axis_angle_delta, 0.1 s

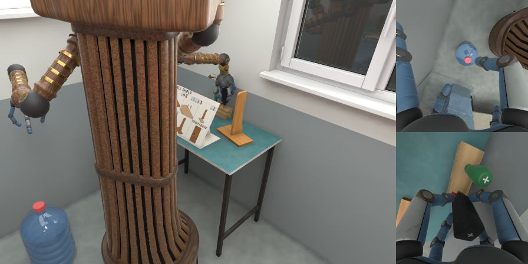R 797 -274 162, 15 -12 -98, 53 -83 18, 58, tips 0 -39 179, 39 -1 179, 2 38 179, -37 1 178. L 28 694 180, 0 1 -100, 65 -76 0, 90, tips 0 55 179, 146 0 157, 0 -55 179, -146 0 158. Base. Camera -1104 -491 964, 84 18 -50, 24 -97 5

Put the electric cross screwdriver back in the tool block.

right position: 0.0 0.0 0.5; gripper: 5.7; thumb: 0.0 0.0 0.0; index: 0.0 0.1 0.0; middle: -0.1 0.1 0.0; ring: -0.1 -0.1 0.0
left position: 0.0 0.0 0.0; gripper: 9.1; thumb: 0.0 0.1 0.0; index: 0.0 0.0 0.0; middle: 0.0 0.0 0.0; ring: 0.0 0.0 0.0
base: 0.0 0.0 0.0
